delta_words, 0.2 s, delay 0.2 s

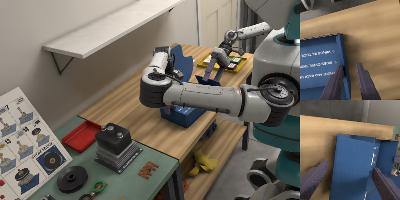R 194 702 1127, -54 63 -56, -43 -78 -46, 96. L -13 674 913, 0 100 1, -69 1 -73, 28. Base. Camera 761, -8 56 83, 99 15 0

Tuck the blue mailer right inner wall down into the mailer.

R left 17 up 6 near 14 tipaway 0 L left 1 down 17 near 1 tipnear 1 open 1 B500500500
